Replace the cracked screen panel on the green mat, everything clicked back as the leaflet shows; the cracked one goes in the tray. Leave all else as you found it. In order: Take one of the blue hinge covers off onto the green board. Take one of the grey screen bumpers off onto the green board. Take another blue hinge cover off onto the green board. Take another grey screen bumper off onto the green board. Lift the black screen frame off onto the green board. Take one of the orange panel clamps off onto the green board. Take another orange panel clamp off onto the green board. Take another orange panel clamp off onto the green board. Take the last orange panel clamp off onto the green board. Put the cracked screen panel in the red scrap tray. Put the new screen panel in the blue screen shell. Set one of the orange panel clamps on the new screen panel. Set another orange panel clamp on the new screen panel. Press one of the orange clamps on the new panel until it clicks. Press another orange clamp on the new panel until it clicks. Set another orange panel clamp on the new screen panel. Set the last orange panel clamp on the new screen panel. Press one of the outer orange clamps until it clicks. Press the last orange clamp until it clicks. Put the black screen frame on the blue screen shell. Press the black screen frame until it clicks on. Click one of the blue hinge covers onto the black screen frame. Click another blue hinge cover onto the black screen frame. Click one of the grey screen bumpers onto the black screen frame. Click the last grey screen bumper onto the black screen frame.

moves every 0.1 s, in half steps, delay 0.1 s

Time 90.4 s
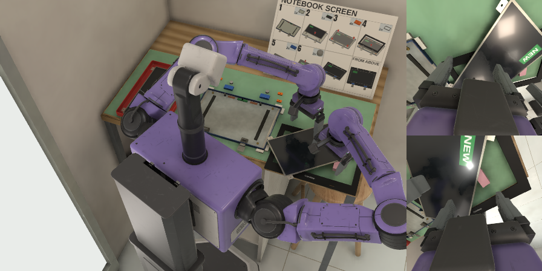C551 R582792455492599510559512420094e597729367 L573792492504600493559492420094e489720509

R453500498502548501500 L542500498500548500500
R458500500502544501500 L539500495500544500500
R470498501502532501500e497490503 L527500494500532500500
R483500501 L516500496
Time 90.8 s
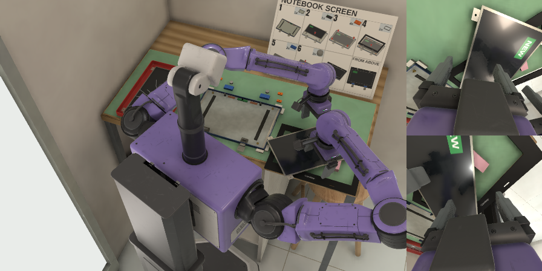C551 R575792454495599512536513408094e596726367 L579792492502600492536492407094e495727506

hold
R498500499
L500500500
hold
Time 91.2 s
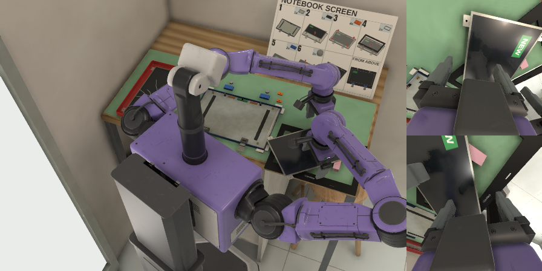C551 R572792455496599513528514405094e596726367 L581793492502600492528491405094e497729504

R498502506500500500460 L502502494501500498476
R495508515500500500460 L502508486
R494516521500500500460 L503518482
R494528521500500500486 L503528482500498500500e507516498
R495532515 L504532489
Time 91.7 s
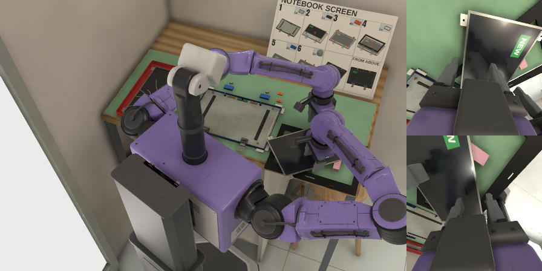C551 R572793456496599513528514405049e596725369 L582794490503600492528492404070e497729504

R498532508 L502532492
R499522504 L501522496
R498514499 L501512498
R498506501
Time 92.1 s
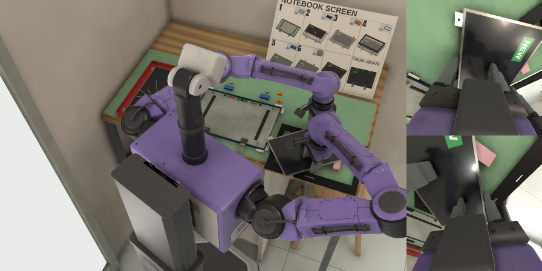C551 R572798458496599513528513405044e597725372 L582798489502600492529492405070e498731504

R497502503 L501502496
R498500508 L500500494
R501498511 L499500489
R501498511 L499498489
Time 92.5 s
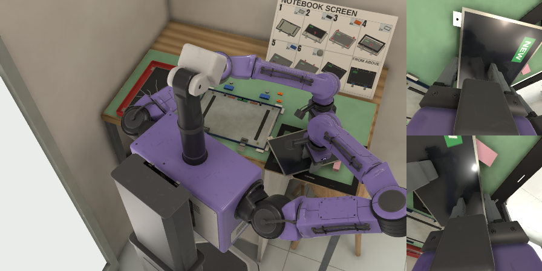C551 R571799458496599513528514405044e597725373 L582799488503600492529492405070e499732504

hold
R504490507502498501500 L497492491498498499500
R506478506502494501500 L495480490498494501500
R508468507502484499500 L487470494496484501500
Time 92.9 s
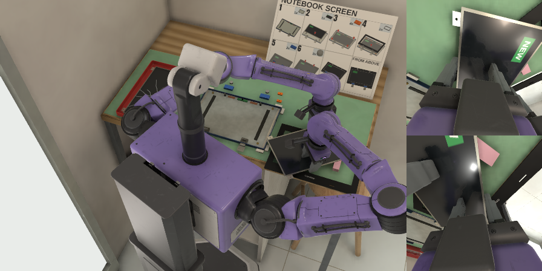C551 R571799459495599512529512405046e597724374 L582799488503600493529493405072e499731503

R508464509502470499500 L475468499496470501500
R506468514504458499500 L463472505496458499500
R504474520504452499500 L453478511496452499500
R503482524504448501500e507508517 L448484513498448501500e451452529
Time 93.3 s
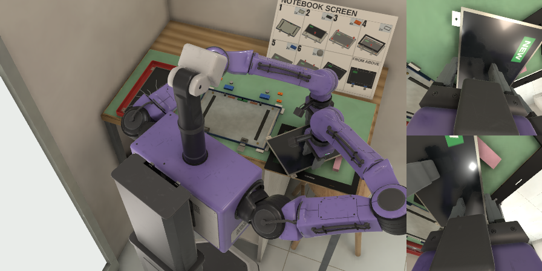C551 R572794459494599511541512409046e596723374 L580794490504600493541492409072e495726505

R500488527504448501500e509508524 L444490512496448501500
R499492529504448501500e510508530 L443494510496446501500
R497496530504448499500e507504533 L443498508496448501500
R494496534504448499500e506504535 L444498506496448501500
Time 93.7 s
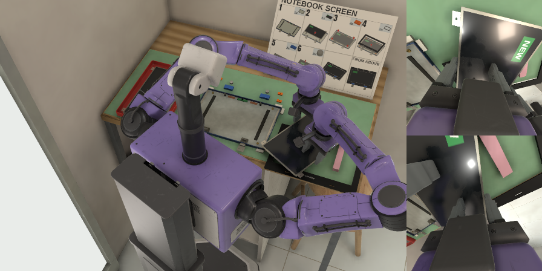C551 R572792462490599509564513424046e598724377 L571793493506600495564492424072e487719510

R493496536504448499500e507504540 L444498506496448501500
R493496538504448501500 L446498505496446499500
R492496539504448501500 L446498505496446499500
R490498541504448501500 L447498503498446499500
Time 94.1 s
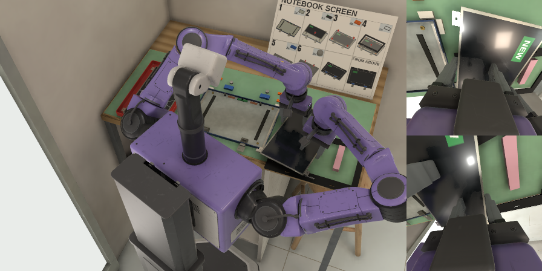C551 R572792466488599506583513445046e598725383 L562793496507600496583492445072e480712511

R487498542504448501500 L448498501498448499500
R485498543504448501500 L450498499498448499500
R484496545503448503500e501510552 L452498500496448499500e462466486
R483496547503446503500 L454498499496446499500e463468484
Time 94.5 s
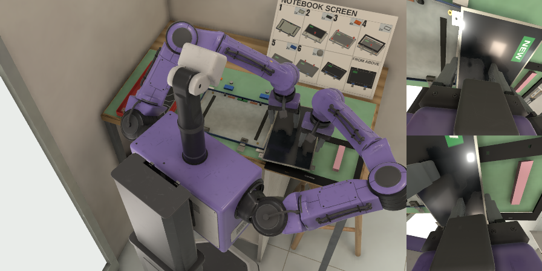C551 R571792472487599502595513470046e599725390 L554793497508600499595492470072e473704509

R481496549503446503500 L454498499496446499500e466468481
R478498550503446503500 L455498497498446499500e468468475
R477498549503448503500 L457496497498448499500
R472498550503448503500 L459498496498448499500
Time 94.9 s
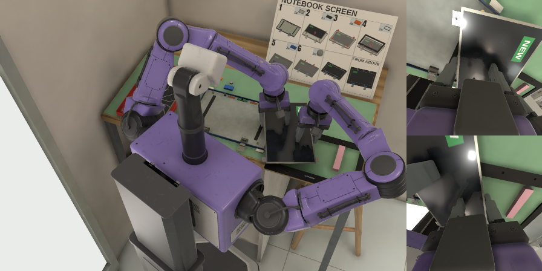C551 R570792479487599498599513499046e598726399 L546793498508600500600492499072e467699506

R472498550503448503500 L461496497499448498500
R470498551503448503500 L464498495499446498500
R468498551503448503500 L464496495501446498500
R465498552503448503500e483518564 L466496496501446498500e480474464
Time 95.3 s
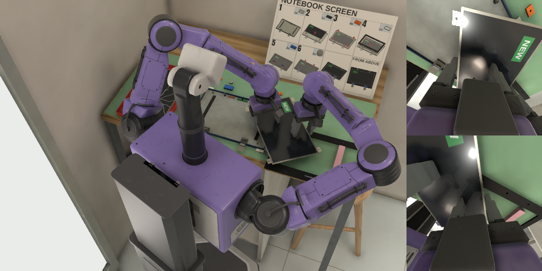C551 R567792486488599495596513526046e596727409 L538793498508600503596492527072e463694501

R463498552501446504500 L468496496501448498500
R460498550501446504500 L470498497499448498500
R458500550501446504500 L471498498499448498500
R458500548501450502500 L474498496499450498500
